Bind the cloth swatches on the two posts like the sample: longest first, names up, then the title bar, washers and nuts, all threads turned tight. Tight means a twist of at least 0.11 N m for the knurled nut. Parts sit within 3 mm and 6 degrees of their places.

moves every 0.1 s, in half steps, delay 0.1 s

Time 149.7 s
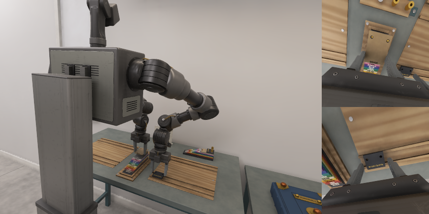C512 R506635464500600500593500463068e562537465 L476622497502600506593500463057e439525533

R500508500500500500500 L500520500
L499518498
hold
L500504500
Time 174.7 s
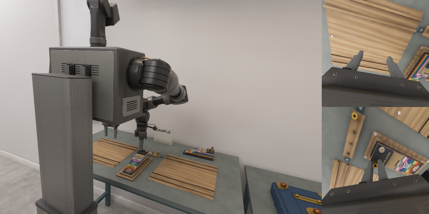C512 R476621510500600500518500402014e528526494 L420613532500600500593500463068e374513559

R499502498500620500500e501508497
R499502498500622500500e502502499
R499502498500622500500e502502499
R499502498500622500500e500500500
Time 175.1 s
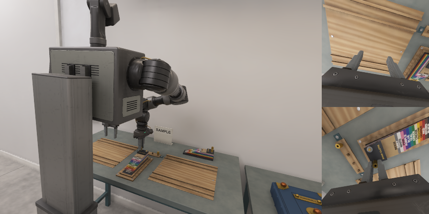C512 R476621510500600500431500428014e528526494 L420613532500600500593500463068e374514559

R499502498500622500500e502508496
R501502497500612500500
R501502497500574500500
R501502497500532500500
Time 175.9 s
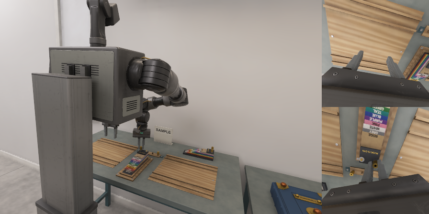C512 R476621510500600500400500493014e529529493 L419613532500600500593500463068e374513559

R499502498500380500500
R501500502500378500500
R500498500500380500500e492468513
R500498500500380500500
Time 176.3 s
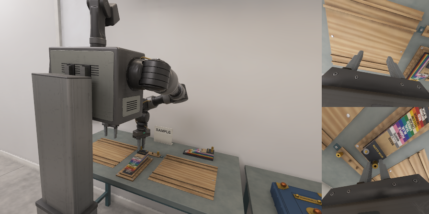C512 R476621510500600500445500417021e527523496 L419613532500600500593500463068e374514559

R500498500500380500500
R500500500500380500500e486468512
R500500500500380500500
R500498500500380500500
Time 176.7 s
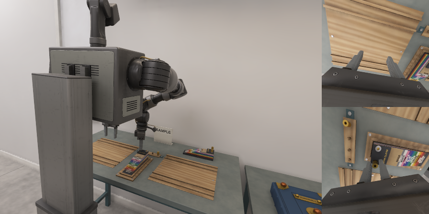C512 R476621510500600500514500401021e525518498 L420613532500600500593500463068e374513559

R500500500500380500500
R500500500500380500500e493488504
R502500499500380500500e502504499
R502498499500380500500
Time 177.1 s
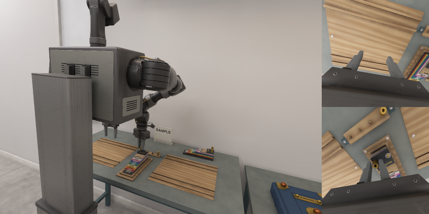C512 R476621510500600500588500453021e522514499 L419613532500600500593500463068e374514559

R500498500500380500500e500500500
R500500500500380500500e500500500
R500500500500380500500e503508498
R500500500500380500500
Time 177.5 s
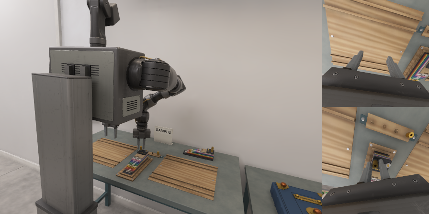C512 R476621510500600500594500534021e522513499 L419613532500600500593500463068e374514559

R500500500500380500500e500500500
R500498500500380500500e502504499
R502500499500380500500e502504499
R500500500498380501500e500500500
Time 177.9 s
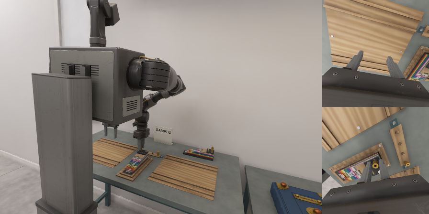C512 R476621510500600500538500592021e523513499 L420613532500600500593500463068e374514559

R500500500500380500500e498496501
R500498500500378500500e502504499
R500498500500380500500
R500500500500380500500
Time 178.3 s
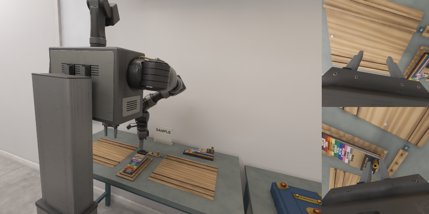C512 R476621510500600500467500594021e523513499 L419613532500600500593500463068e374514559

R500500500500380500500
R499500498500396500486
R499498498500472500500
R500500500500558500500
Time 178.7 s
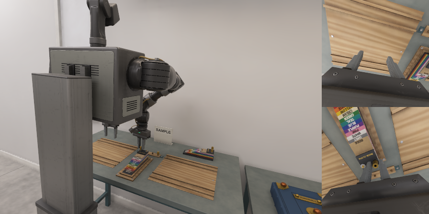C512 R476621510500600500412500547019e519509501 L419613532500600500593500463068e374514559

R500500500500608500500
R500500500500620500500
R500500500500620500500
R500500500500620500500
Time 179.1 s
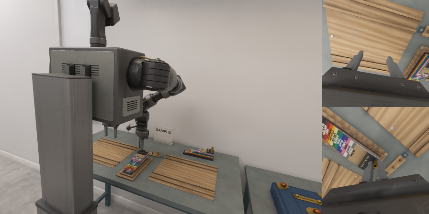C512 R476621510500600500464500593014e522513499 L420613532500600500593500463068e374514559

R500500500500620500500
R500500500501622502500
R502500499501620502500
R501500497500620500500
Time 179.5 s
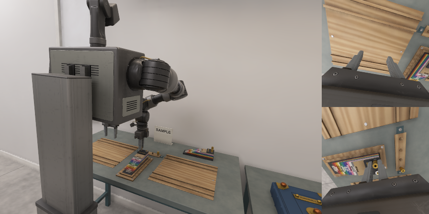C512 R476621510500600500554500584014e527521496 L419613532500600500593500463068e374514559

R499502498500620500500
R499500498500622500500
R499500498500620500500e502508496
R499500498500620500500e500502500
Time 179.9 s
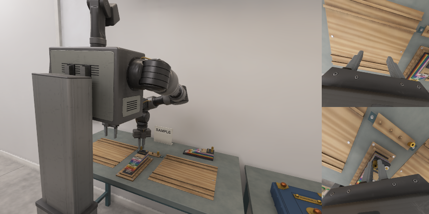C512 R476621510500600500599500517014e528526494 L420613532500600500593500463068e374514559

R499500498500620500500e498498501
R499500498500620500500e500502500
R499502498500622500500e498498501
R499502498500620500500e498500501
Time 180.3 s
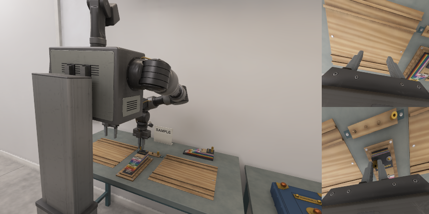C512 R476621510500600500579500438014e528526494 L420613532500600500593500463068e374514559

R499502498500620500500e498498501
R499502498500620500500e498500501
R499502498500620500500e499506498
R497502499500622500500e499506498
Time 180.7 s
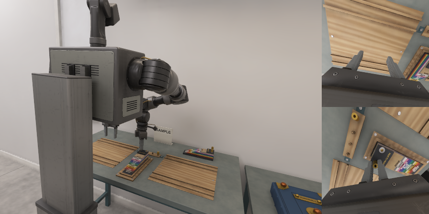C512 R476621510500600500518500402014e528526494 L420613532500600500593500463068e374514559

R497502499500620500500e499504498
R498502501500620500500e497498502
R500502500500620500500e500500500
R500502500500620500500e498498501
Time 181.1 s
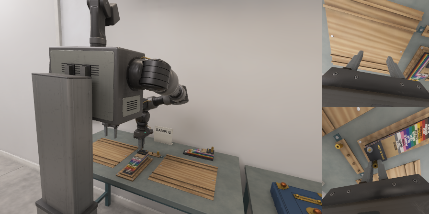C512 R476621510500600500431500428014e528526494 L420613531500600500593500463068e374514559

R500502500500620500500
R500502500500614500500e503518493
R500502500500574500500
R500502500500532500500
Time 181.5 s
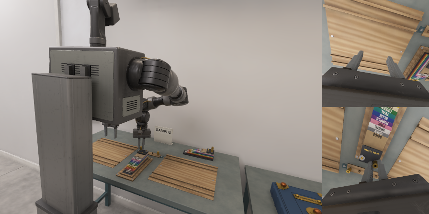C512 R476621510500600500401500487014e529528493 L420613531500600500593500463068e374514559

hold
hold
R500502500500452500510
R500502500500406500507
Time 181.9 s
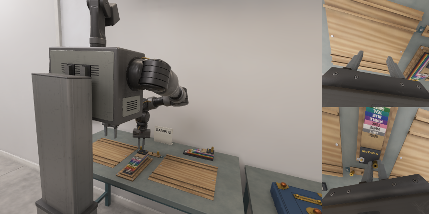C512 R476621510500600500400500492014e529529493 L420613531500600500593500463068e374514559

R500502500500380500500e492470513
R501498502500378500500
R500498500500380500500
R499500498500380500500e487468513
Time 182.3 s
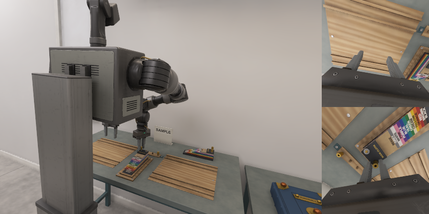C512 R476621510500600500444500417021e527523496 L419613532500600500593500463068e374514559

R500500500500380500500
R500498500500380500500
R500498500500380500500e486468512
R500500500500380500500
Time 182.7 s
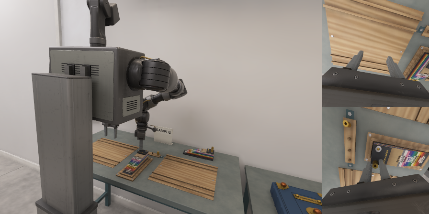C512 R476621510500600500514500401021e525518498 L420613532500600500593500463068e374514559

R500500500500380500500e490484507
R499500498500380500500
R500500500500380500500e500498500
R500498500500380500500e502500499
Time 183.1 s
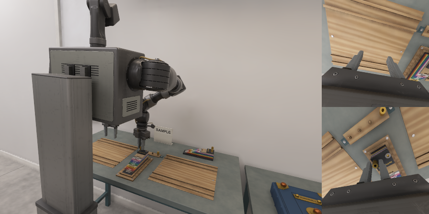C512 R476621510500600500588500453021e522513499 L419613532500600500593500463068e374514559

R500500500500380500500e503506498
R500500500500380500500
R500500500500380500500e500500500
R500498500500380500500e503506498
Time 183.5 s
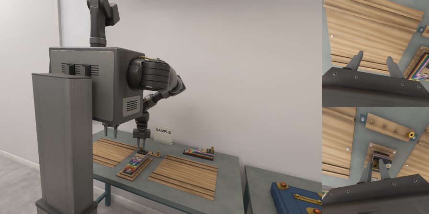C512 R476621510500600500594500533021e522513499 L420613532500600500593500463068e374514559

R502500499500380500500e502504499
R500500500500378500500e498498501
R500500500500378500500e498496501
R500500500500378500500e502504499
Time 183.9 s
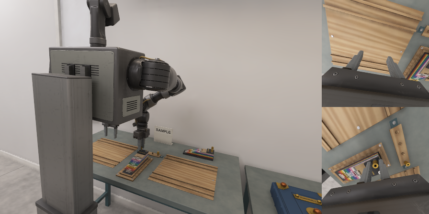C512 R476621510500600500538500592021e522513499 L420613532500600500593500463068e374514559

R500500500500380500500
R500500500500380500500e502504499
R500498500500380500500
R502500499500378500500
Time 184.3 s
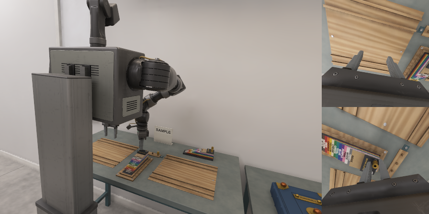C512 R476621510500600500457500590021e522513499 L419613532500600500593500463068e374514559

R500500500500380500500
R499500498500396500486
R499500498500472500500
R500500500500558500500
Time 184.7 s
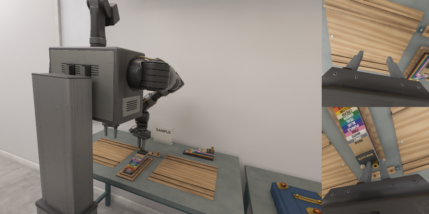C512 R476621510500600501413500550015e519509501 L419613532500600500593500463068e374514559

R500500500500610500500
R500500500498620501500
R500500500498620501500
R500500500500620500500
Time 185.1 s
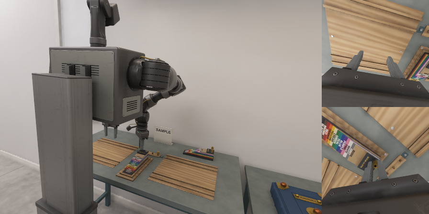C512 R476621510500600500473500596014e523515499 L420613532500600500593500463068e374514559

R500500500500622500500
R500500500500620500500
R502500499500620500500
R499500498500620500500
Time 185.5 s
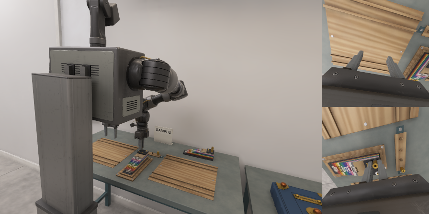C512 R476621510500600500545500589014e526520497 L419613532500600500593500463068e374514559

R499500498500620500500
R499500498500620500500
R500500500500620500500e502510496
R500500500500620500500e500502500
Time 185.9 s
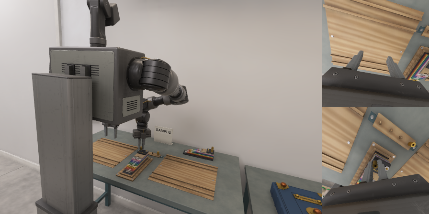C512 R476621510500600500599500517014e528527494 L420613532500600500593500463068e374514559

R499500498500622500500e497496502
R499500498500622500500e500500500
R499500498500620500500e497496502
R499500498500618500500e498500501
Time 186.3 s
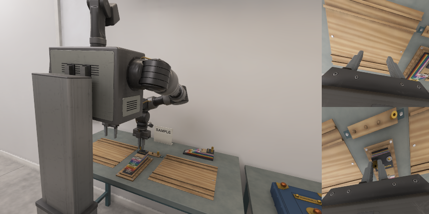C512 R476621510500600500578500438014e528526494 L420613532500600500593500463068e374514559

R499500498500620500500e501508497
R500500500500620500500e502502499
R500502500500620500500e500500500
R500502500500620500500e498498501
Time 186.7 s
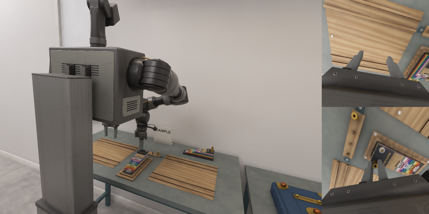C512 R476621510500600500508500400014e528526494 L420613532500600500593500463068e374514559

R500502500500622500500e500500500
R500502500500622500500e498498501
R500502500500620500500
R500502500500620500500e500502500
